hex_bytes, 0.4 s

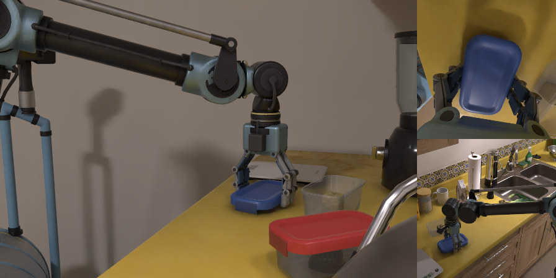R 119 287 941, 0 100 0, 83 0 -55, 96. Camera 304, 0 17 99, 100 1 0

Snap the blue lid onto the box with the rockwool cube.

8068625327A385681D470
